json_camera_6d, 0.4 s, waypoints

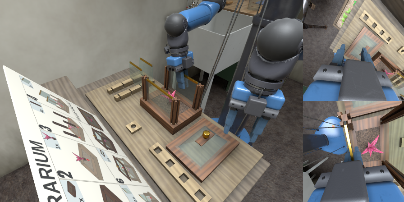R 127 -65 689, 20 87 46, -79 42 -45, 9. L 224 77 436, -7 85 52, -90 -28 33, 51. Base. Camera 540, -2 -75 -67
{"right": {"position": [0.127, -0.065, 0.689], "rotation": [0.579, 0.274, -0.768, -0.791, 0.417, -0.448], "gripper": 0.009}, "left": {"position": [0.224, 0.077, 0.436], "rotation": [-0.430, 0.449, -0.783, -0.900, -0.279, 0.335], "gripper": 0.051}, "base": [0.000, 0.000, 0.000]}

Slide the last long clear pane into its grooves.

{"right": {"position": [0.128, -0.060, 0.693], "rotation": [0.579, 0.275, -0.768, -0.792, 0.416, -0.447], "gripper": 0.000}, "left": {"position": [0.224, 0.077, 0.436], "rotation": [-0.430, 0.449, -0.783, -0.900, -0.279, 0.335], "gripper": 0.051}, "base": [0.000, 0.000, 0.000]}
